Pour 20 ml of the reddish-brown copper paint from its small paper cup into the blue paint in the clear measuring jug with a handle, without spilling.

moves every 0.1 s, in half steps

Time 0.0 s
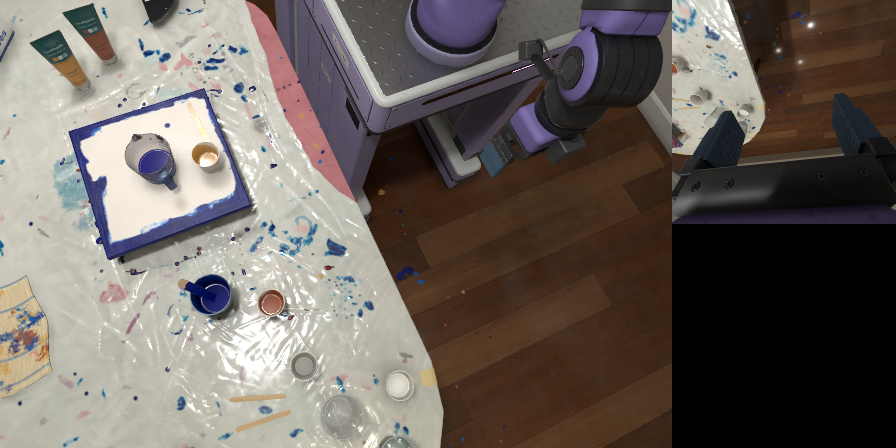C572 R578645324500600500591500540094e576532407

R499498503
R492504496
R479516489501496502500
R462532478502492506500
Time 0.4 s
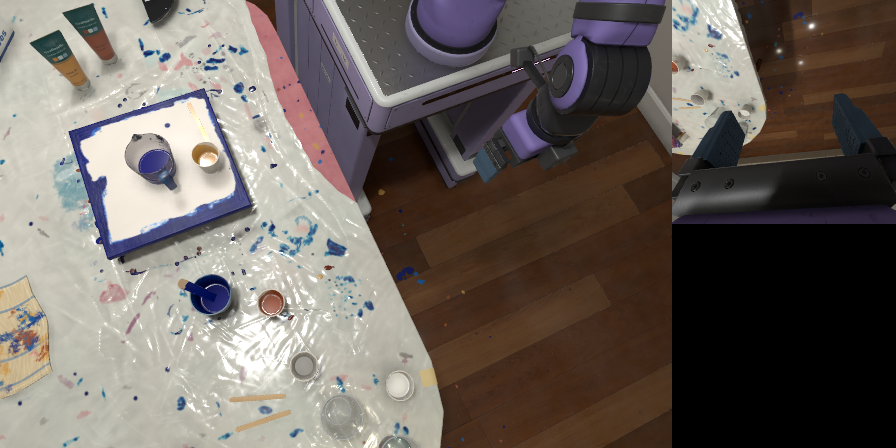C572 R575647322499600500591500541094e576532405

R445544467505490507500
R434554458506486511500
R426560455507482512500
R424564455508478516500
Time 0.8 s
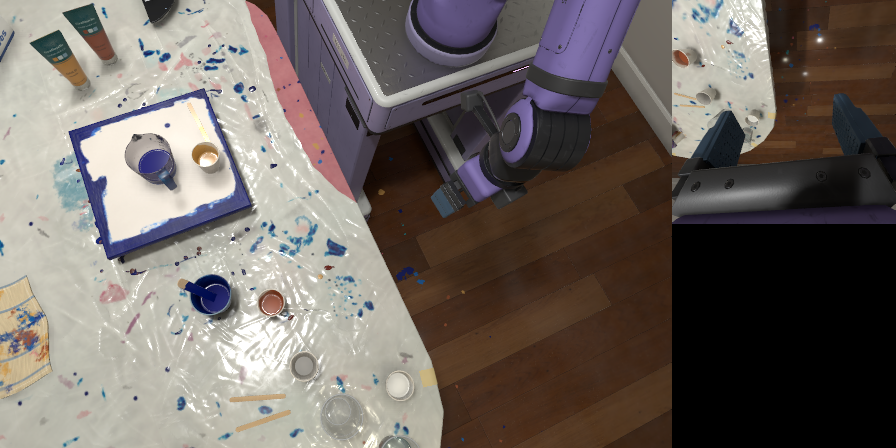C572 R560660312491599505585505553094e574536387

R422564456509476518500
R427562457509474518500
R427560458509472520500
R428560460510470522500
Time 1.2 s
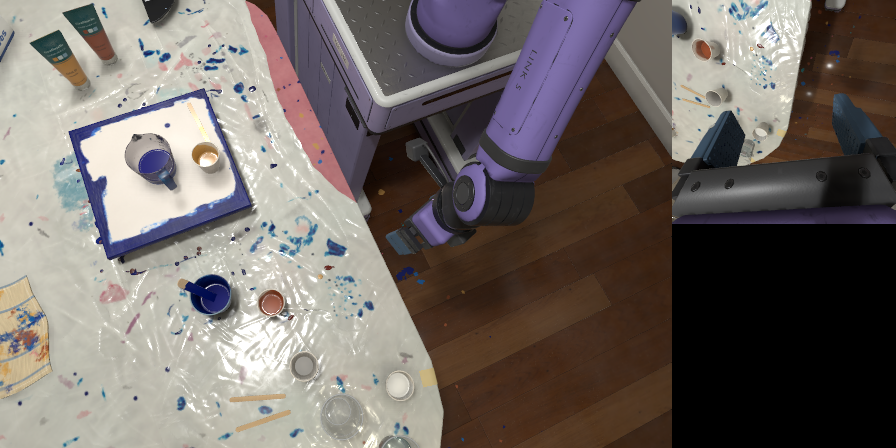C572 R543674303475596510571511569094e572545367

R433558463510470522500
R436554466512472521500
R439552467512470521500
R442550470510470522500
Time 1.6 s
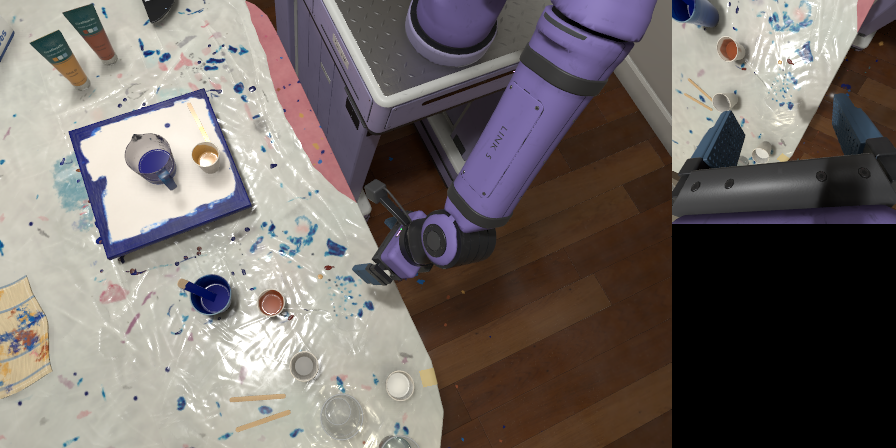C572 R529687295459591512553513584094e572556350

R445548471510470522500
R447550472510470522500
R450550474510470522500
R449550476510470522500
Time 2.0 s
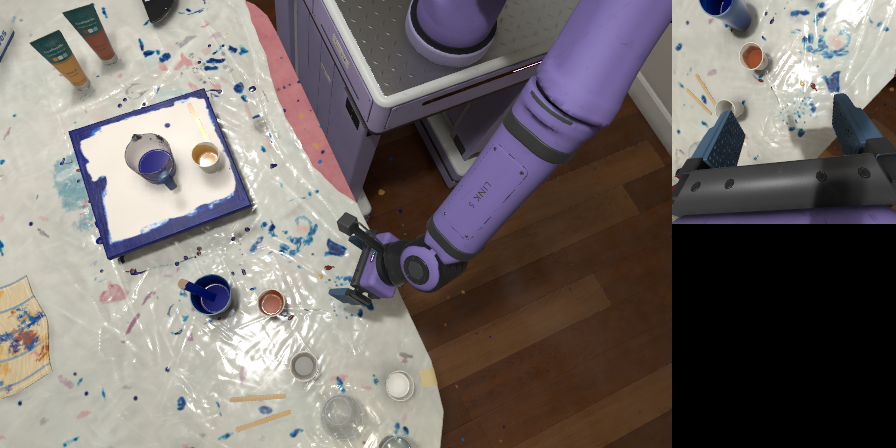C572 R518698289443582508531512594094e576568337

R449550476510470522500
R449552478512470521500
R451554477512470521500
R450560480509472520500
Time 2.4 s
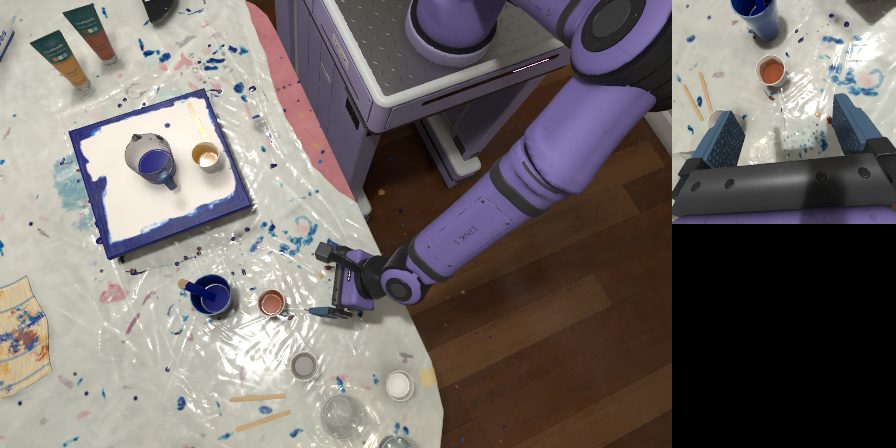C572 R508709285432573503511506599094e582584325

R449566482509472520500
R455560489508478516500
R468544493504484511500
R482524496500490506500
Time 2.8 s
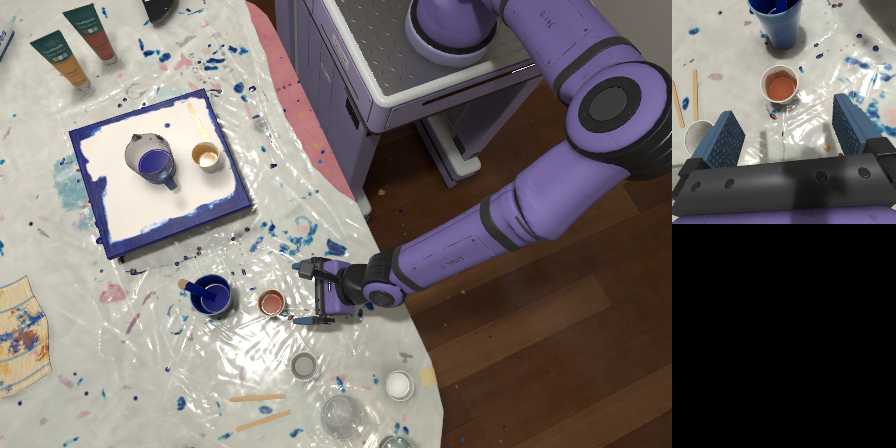C572 R497722282424565495494500600094e591605315

hold
R499498503501500502500
hold
hold
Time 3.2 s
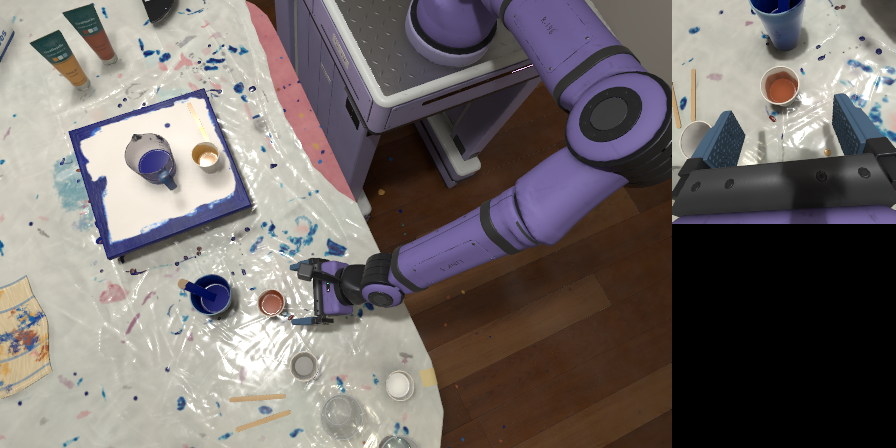C572 R497723282424564495493499600094e593608314

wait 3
R501496504
hold
hold
R499498503498500501484
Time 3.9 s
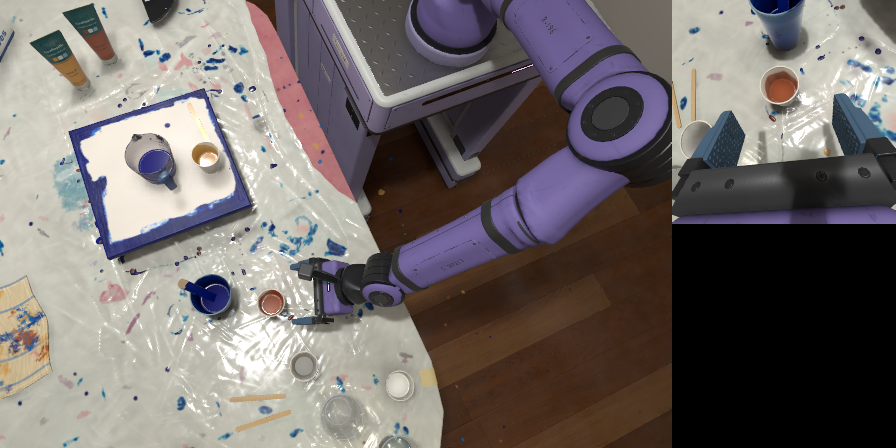C572 R497723282424564495493500600094e593608314

R496508499
R490520497
R482532496
R475542496
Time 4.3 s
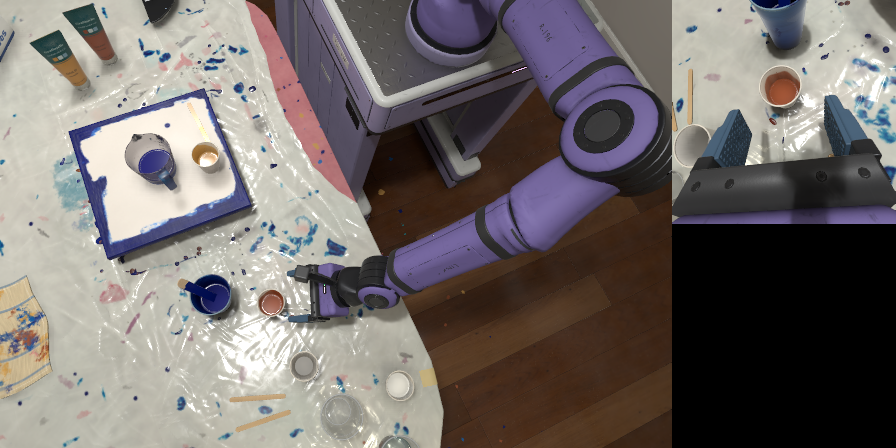C572 R495727281423564495493500600078e593613313

R470548494
R468550493
R468548495
R470540498
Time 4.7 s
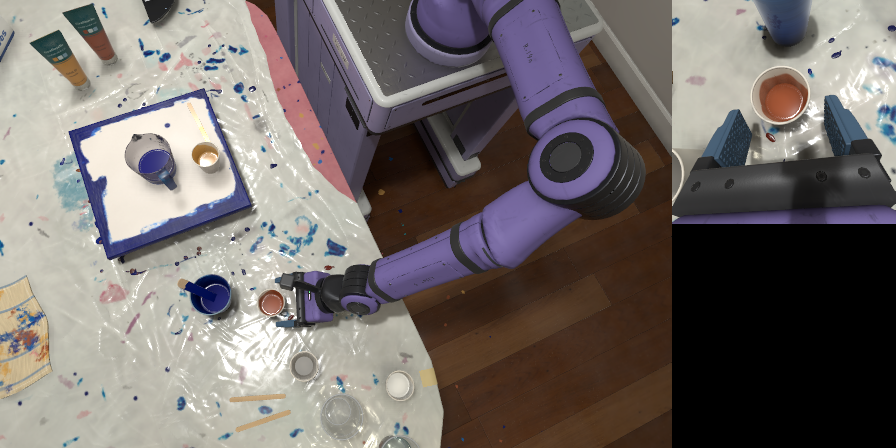C572 R488738280423564495493500600078e588625309

R476528498
R482516498
R490506502
hold
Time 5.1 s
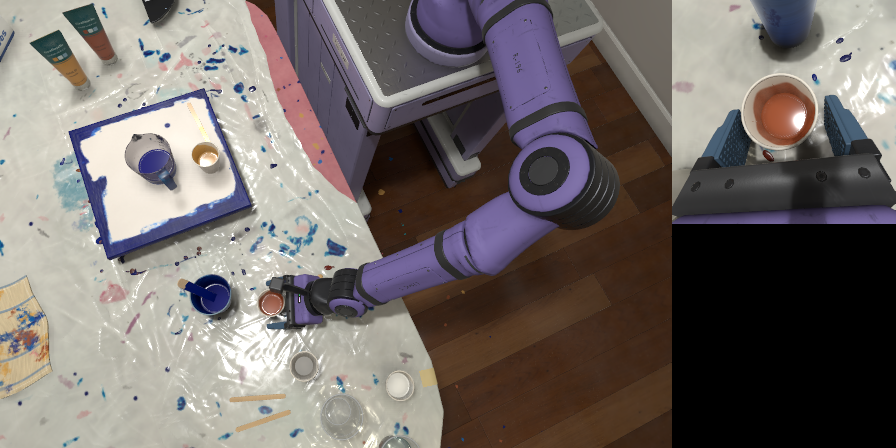C572 R484743279423564495493500600078e585630308

hold
R501498502500500500465
R501498502
hold
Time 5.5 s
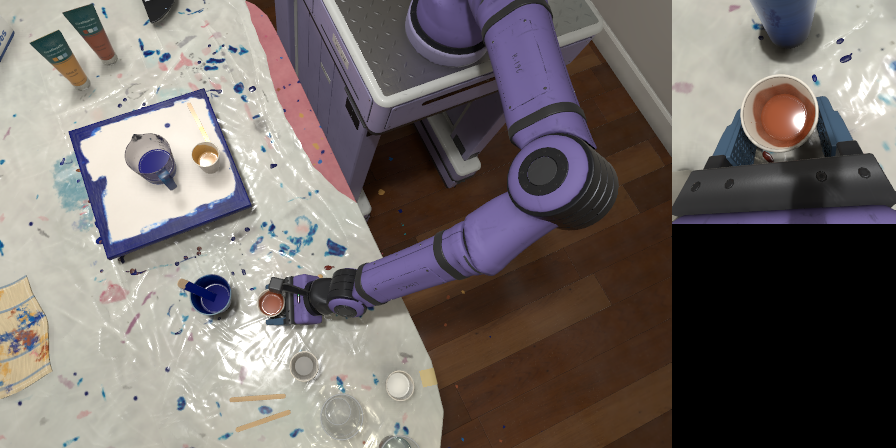C572 R484743279423564495493500600051e584630308

hold
hold
hold
hold
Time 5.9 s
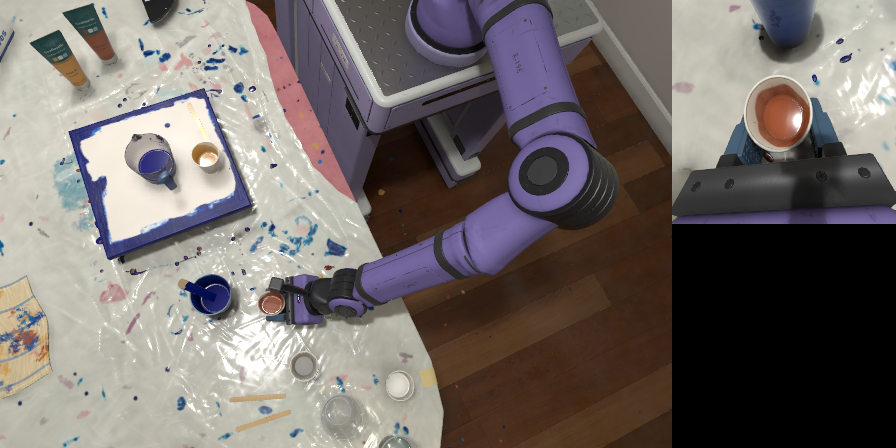C572 R484743279423564495493500600045e585630308

R501484502
R501466502
R501446502
R499430504
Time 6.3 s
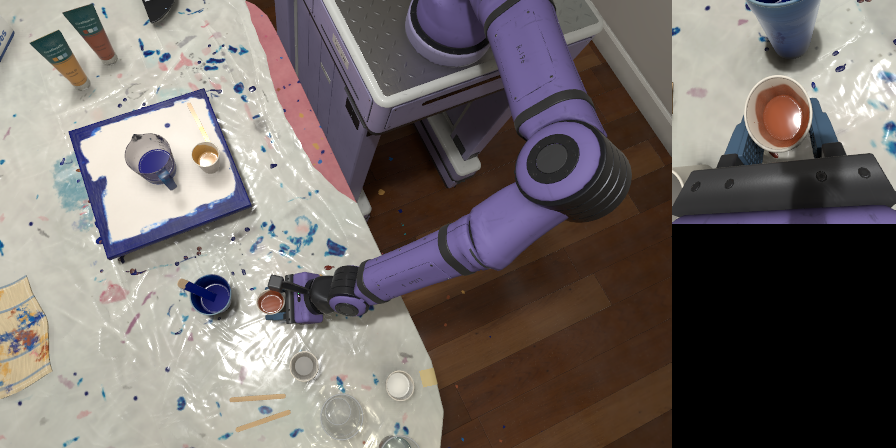C572 R484737279423564495493500600045e584624309

R496412506500502500500
R490398508500506500500
R484394514500512500500
R477396519500520500500
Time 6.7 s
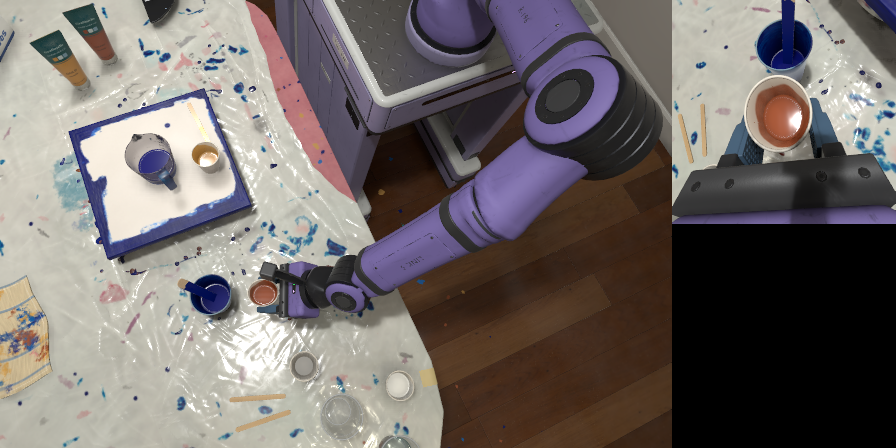C572 R482717281423564498498500600045e578603315

R467400525500526500500
R452404532500530500500
R442422540500534500500
R431434549500536500500
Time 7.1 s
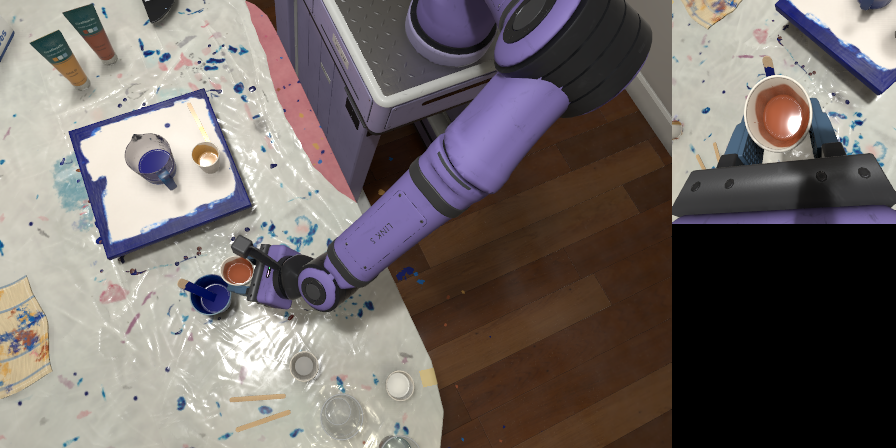C572 R470696289425564517523500597045e563586324

R423452552499538498500
R422466554500536500500
R416476556500536500500
R416484556500536500500
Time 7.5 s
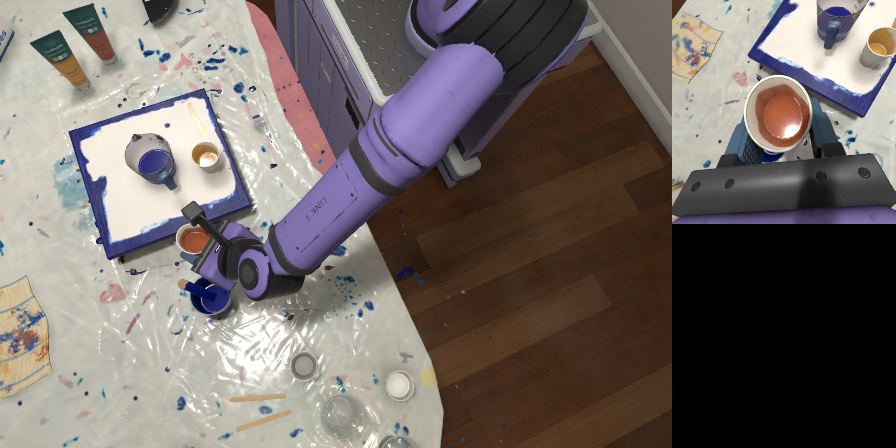C572 R453689300433564537548500588045e548584329

R412492558500536500500
R411498558500532500500
R412504558500528500500
R416506554500522500500
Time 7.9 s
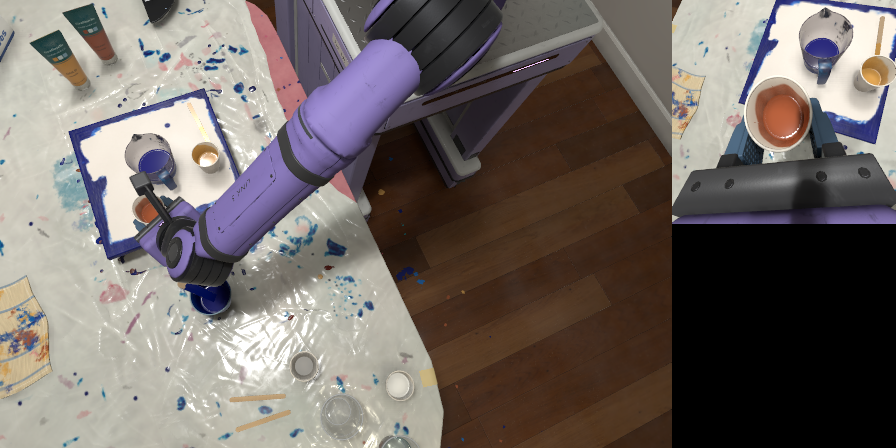C572 R433690312444565552567500574045e531590331

R425510546501514502500
R438510540501510502500
R455508529
R468506522
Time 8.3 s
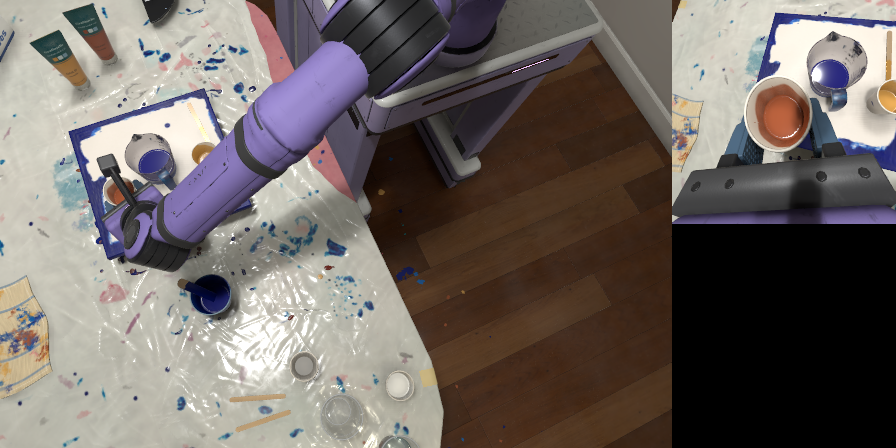C572 R422692319447564555572500570045e521596333

R486500509
R496498506
hold
hold
hold
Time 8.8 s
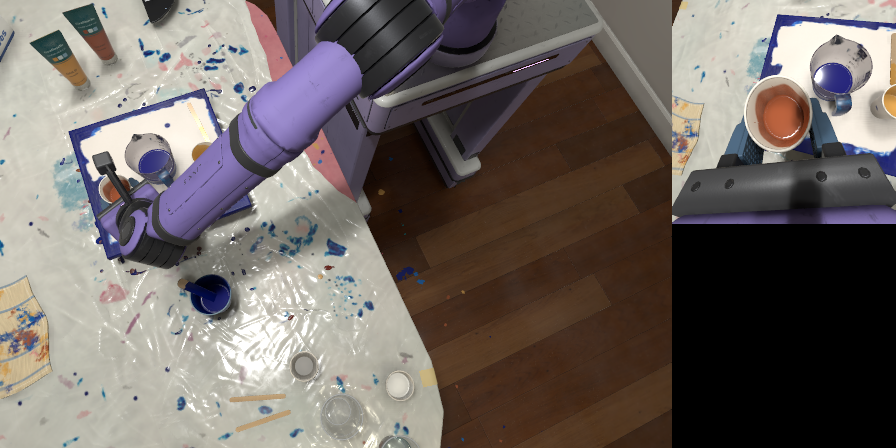C572 R420693320446564555572500570045e519597334

hold
R503496501
hold
hold
R501496504
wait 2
R505498507493502494500
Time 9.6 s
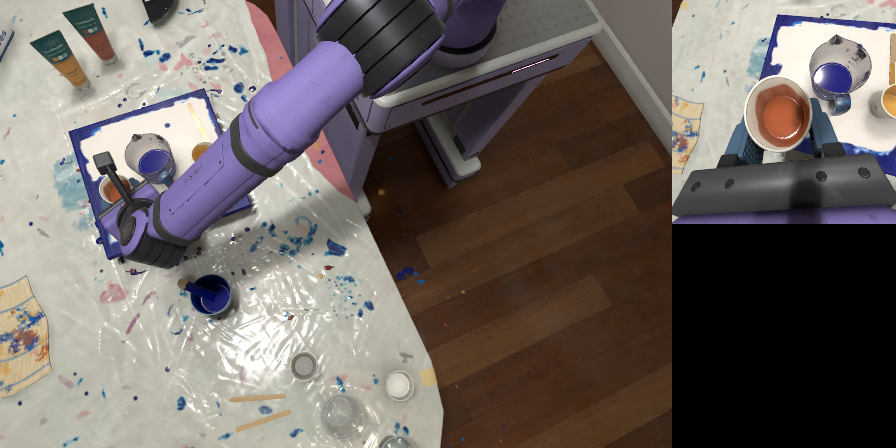C572 R420693320446564555571500570045e520597333

R507498514487500488500
R510500526481500483500
R515504535477500479500
R516506545476500475500
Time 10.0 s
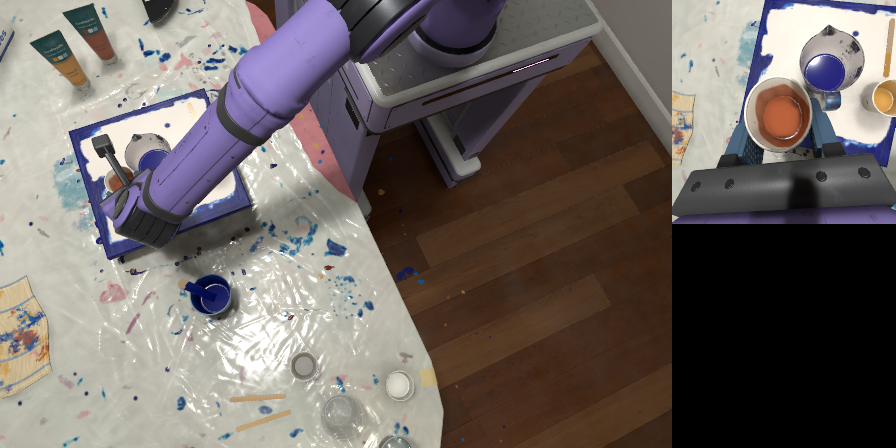C572 R422694325455576546572500570045e515589342

R519508551476500475500
R517510553475500477500
R515510554475500477500
R513508548476500475500
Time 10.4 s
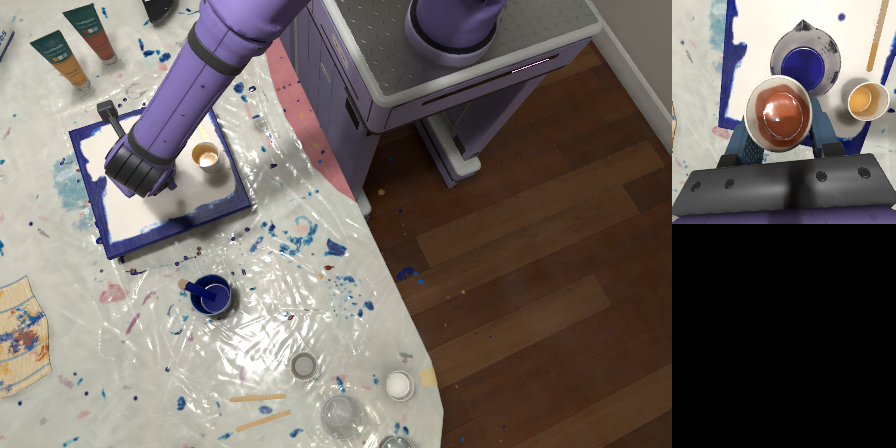C572 R426696336469590531572500570045e508579357

R513508542476500475500
R509504531474500475500
R507502519474500475500
R504498511474500475500
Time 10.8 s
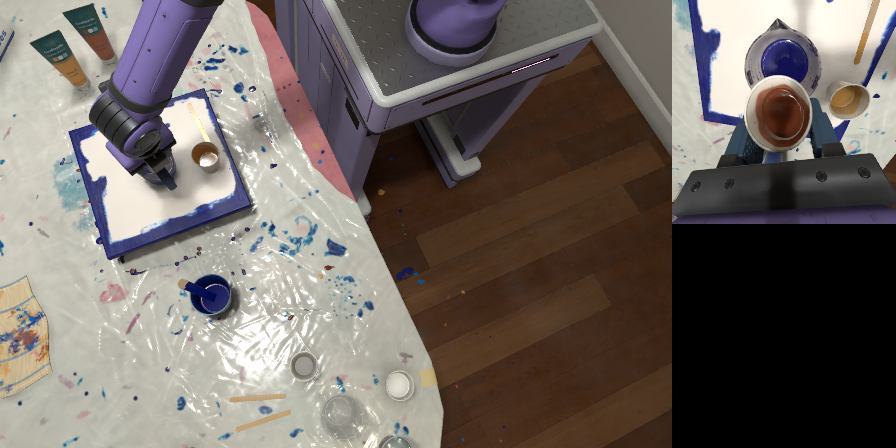C572 R428698342487598514572500570045e498575374

R503498503477500477500
R501498502477500477500
R501498502477500477500
R499496503480500480500
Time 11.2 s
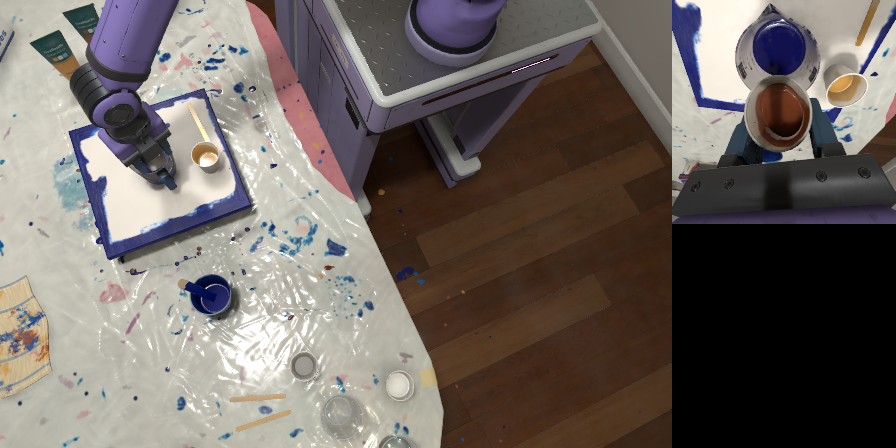C572 R428698342504600496572500570045e489576389

R499498503483500483500
R501500502484500485500
R499500504484500487500
R499500504487500488500
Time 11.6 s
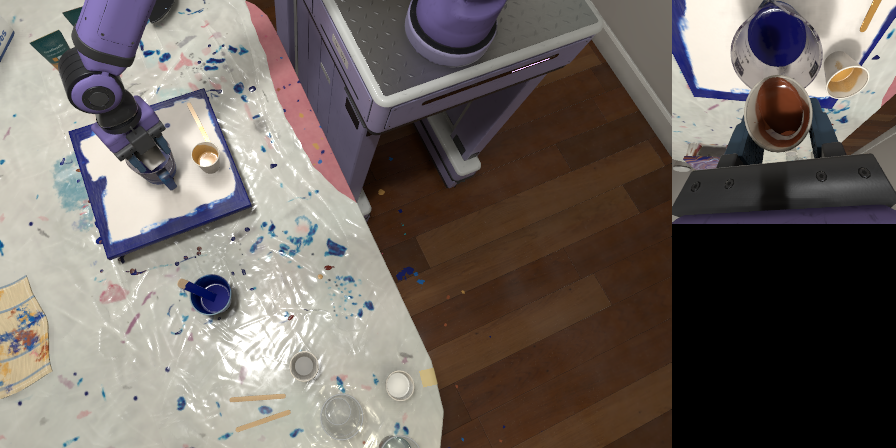C572 R428699342515598484572500570045e483580398

R499500504490500489500
R501498502490500491500
R501498502492500495500
R501498502494500496500
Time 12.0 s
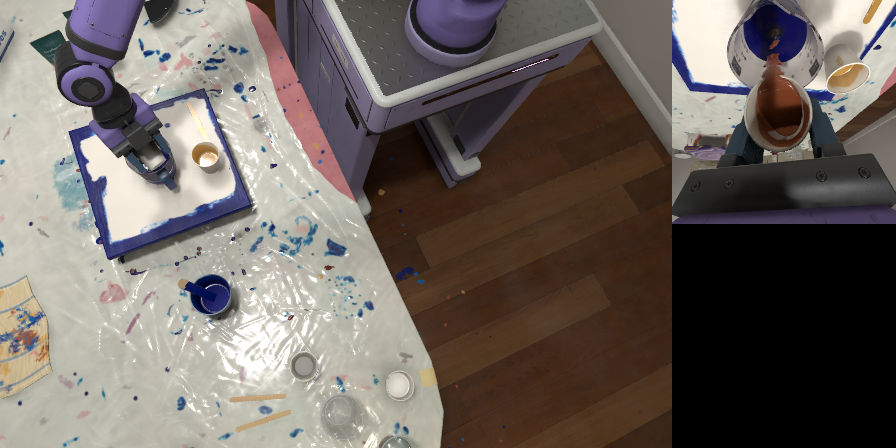C572 R428699343521595478572500570045e480583403

R501498504496500495500
R501498502
hold
hold
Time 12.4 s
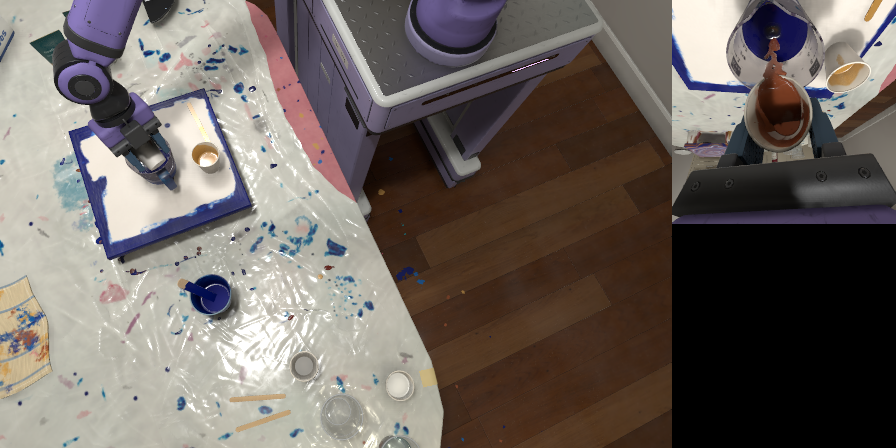C572 R428699343523594476572500570045e479584404

hold
hold
hold
hold
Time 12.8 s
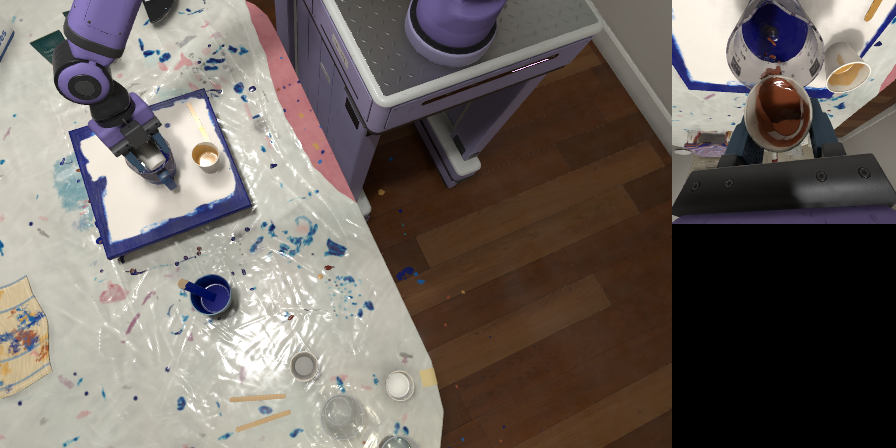C572 R428699343523594476572500570045e479584404

hold
hold
hold
hold
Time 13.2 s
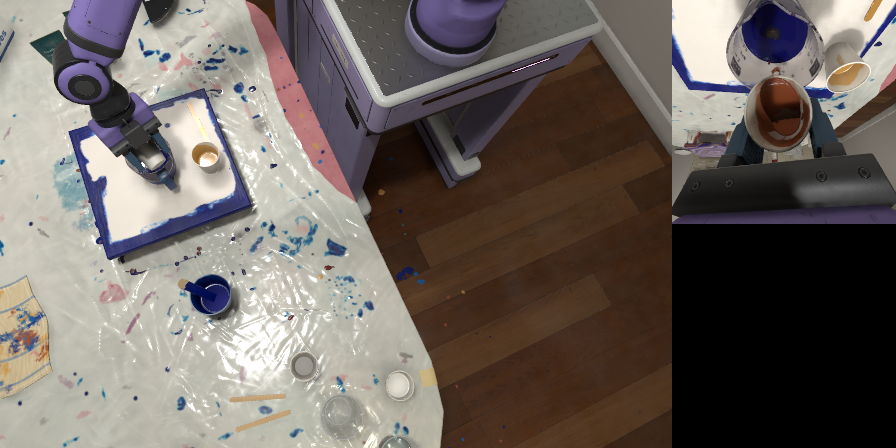C572 R428699343523594476572500570045e479584404

hold
hold
hold
hold
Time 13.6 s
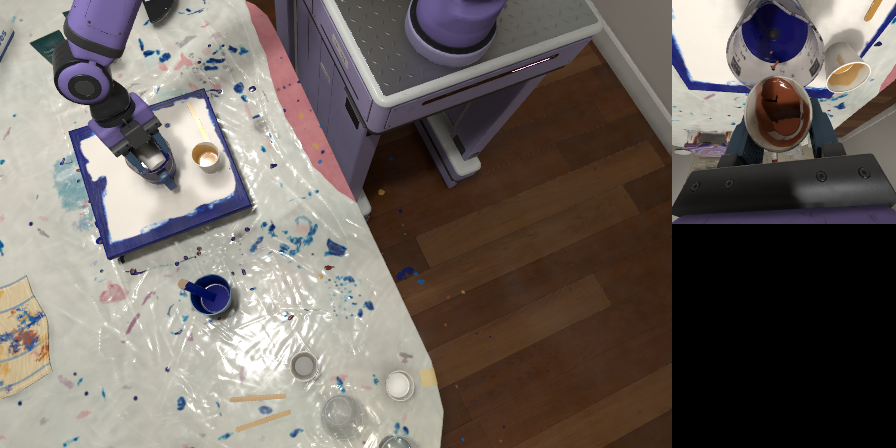C572 R428699343523594476572500570045e479584404

hold
hold
hold
hold
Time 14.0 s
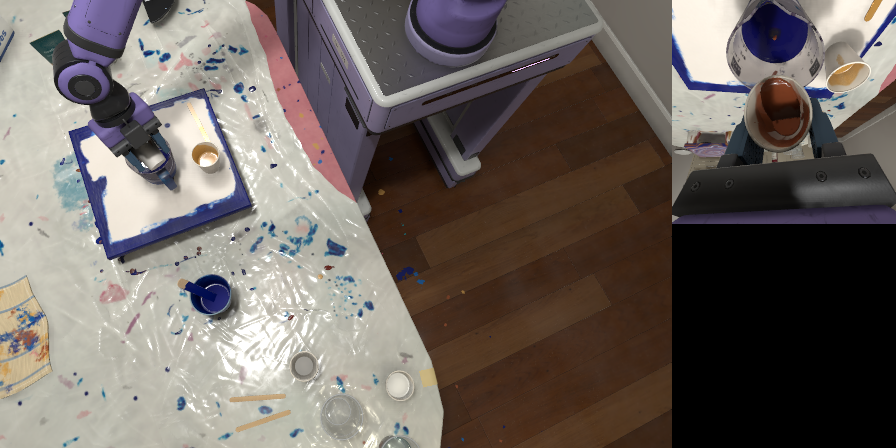C572 R428699343523594476572500570045e479584404

hold
hold
hold
hold
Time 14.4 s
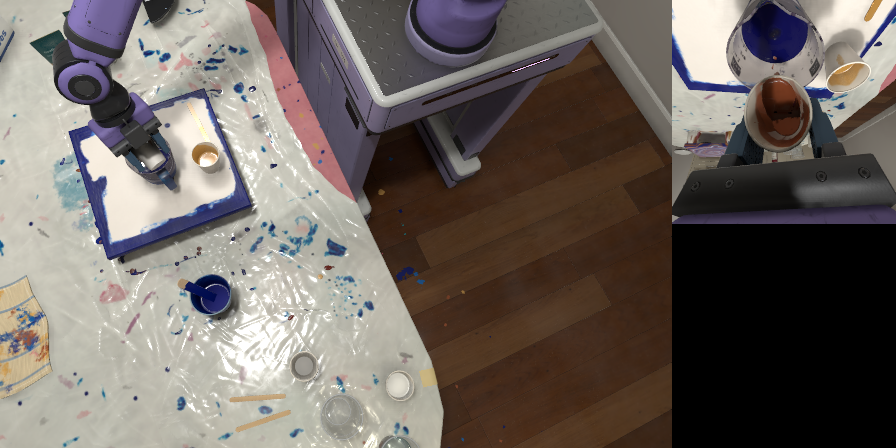C572 R428699343523594476572500570045e479584404

R501496502501500502500
R503496501508500510500
R504496501517500517500
R504496499523500521500
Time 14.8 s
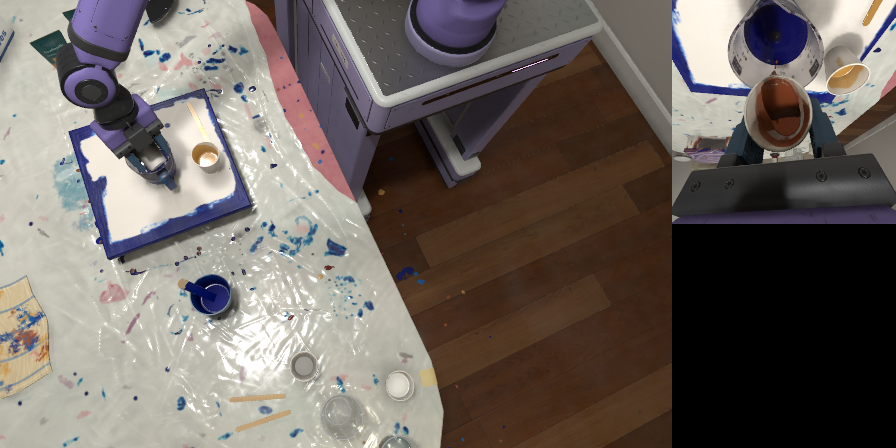C572 R428699343517597482572500570045e482581399

R503494501526500525500
R503496501527500526500
R501496502527500528500
R501498504527500528500
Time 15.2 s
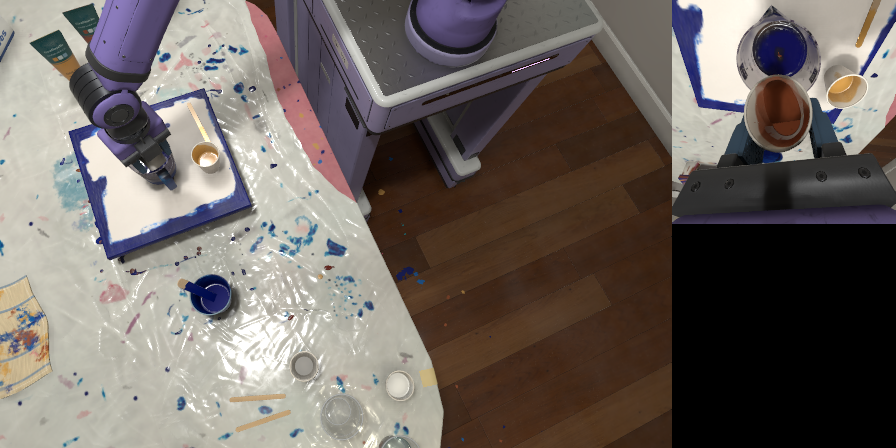C572 R428698343499600502572500570045e491576384

R501496502527500526500
R499496504527502526500
R498496505527502528500
R498496505529500528500
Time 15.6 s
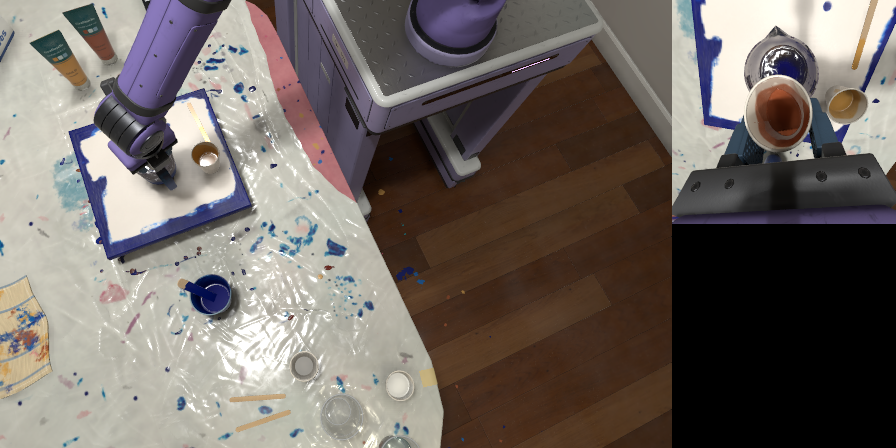C572 R428698343479595521572500569045e502575368

R498496505529500528500
R496496508529500528500
R495498510527500528500
R495500508527500528500
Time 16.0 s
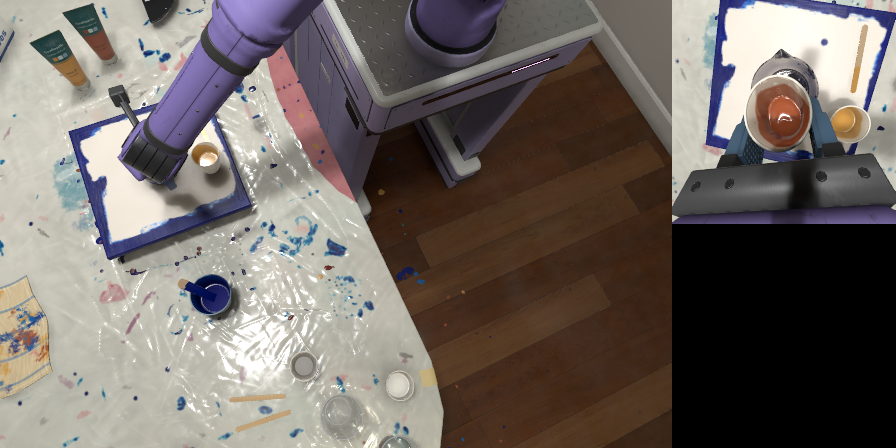C572 R427698344461583540572500570045e513580350

R495500508527500526500
R495498508523500521500
R496498508517500517500
R498500505513500512500
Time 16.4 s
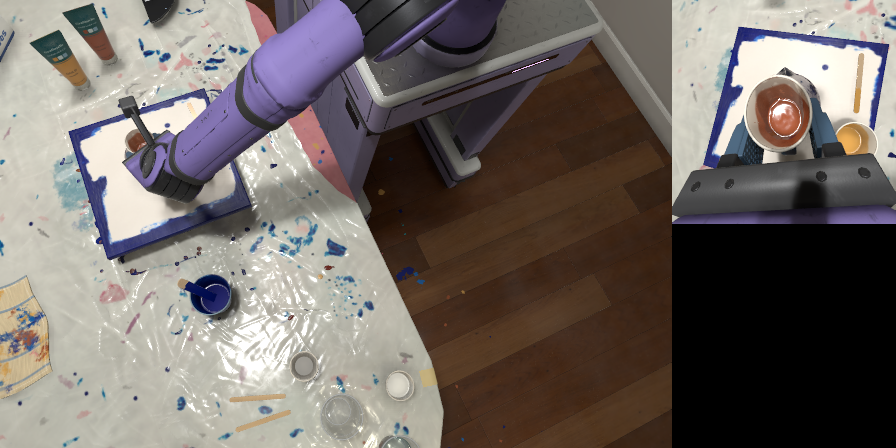C572 R425698345449568553572500570045e522588337

R499500504507500508500
hold
hold
hold
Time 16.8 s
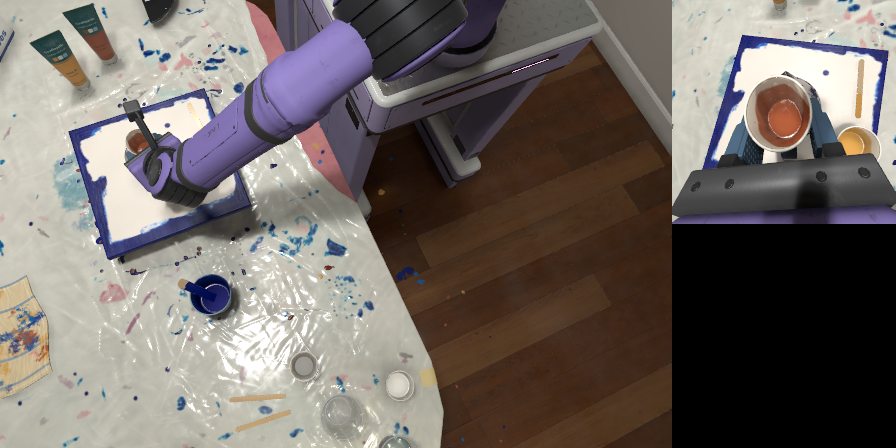C572 R425698345447565555572500570045e524591335

hold
hold
R499500504
hold
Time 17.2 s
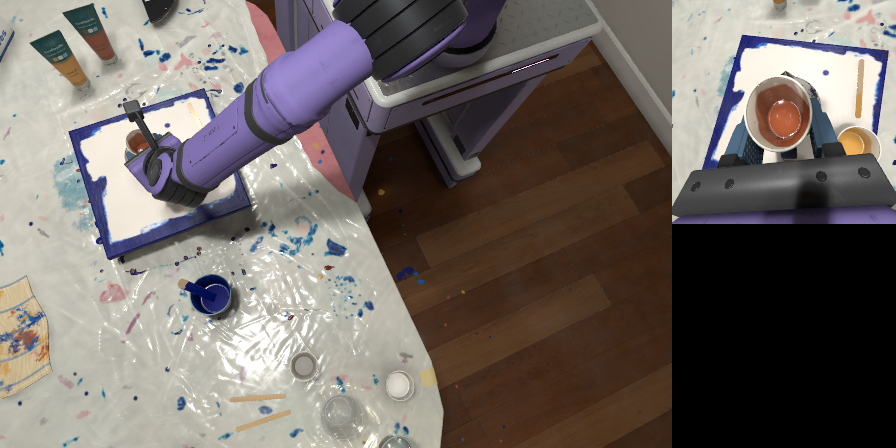C572 R425698345447565555572500570045e523591335

hold
hold
hold
hold
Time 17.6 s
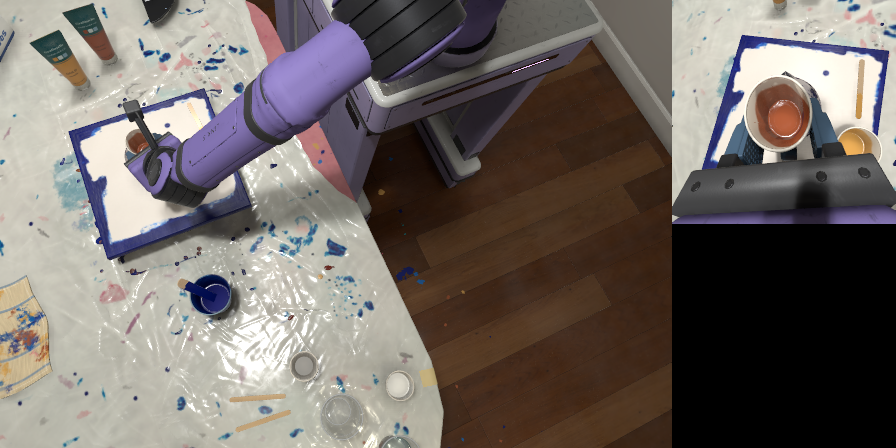C572 R425698346447565555572500570045e523591335

hold
hold
hold
hold
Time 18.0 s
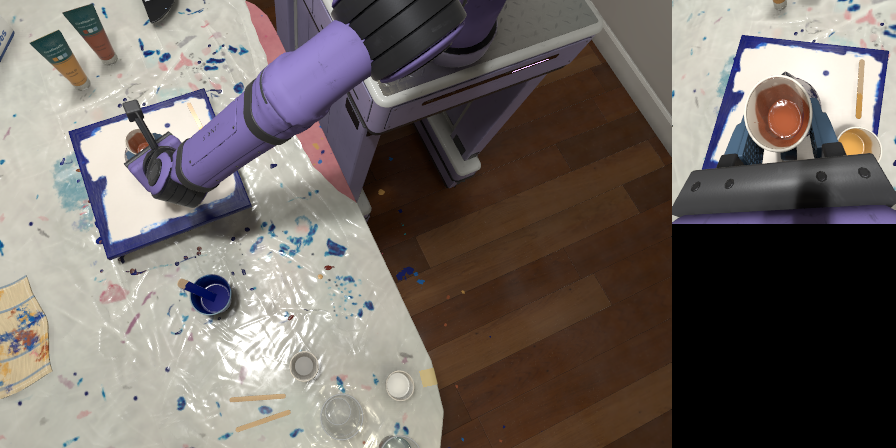C572 R425698346447565555572500570045e523591335

hold
hold
hold
hold
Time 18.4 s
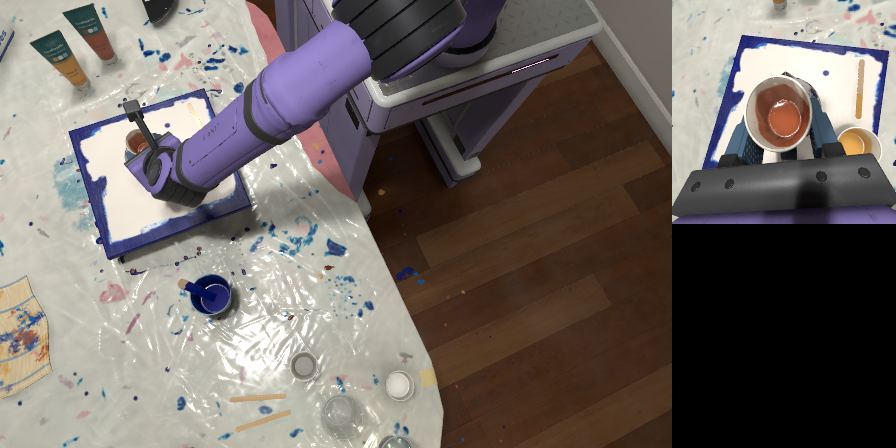C572 R425698346447565555572500570045e523591335

R510494492
R521490482
R533488469500498500500
R544486456500494500500
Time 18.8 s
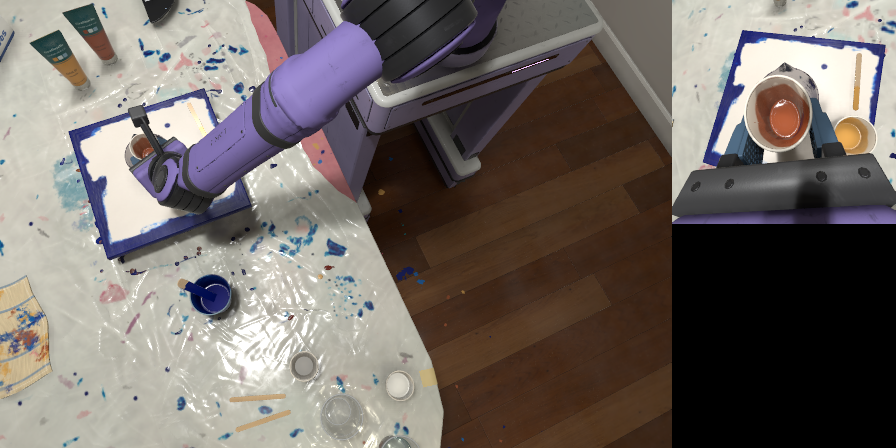C572 R429697341446564554571500570045e526590334

R558486443500488500500
R566486435500484500500
R568488430500478500500
R571490425500474500500
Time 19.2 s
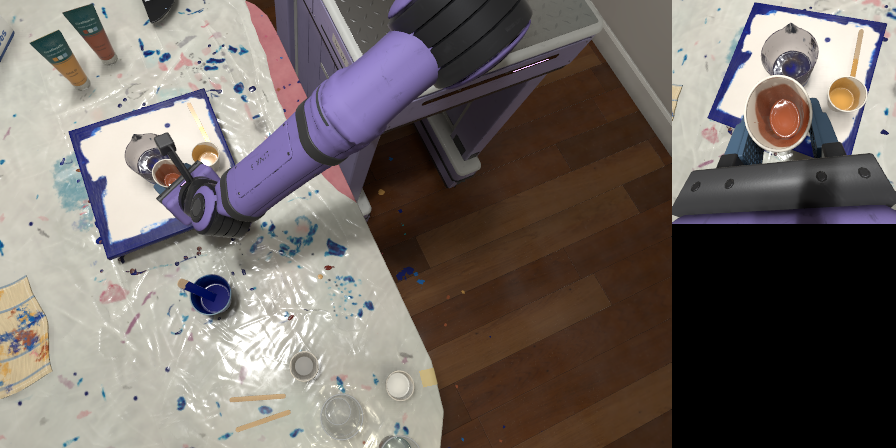C572 R442695327440564547562500578045e539586330

R571494425500472500500
R569498426500468500500
R569502426500466500500
R571508425500464500500
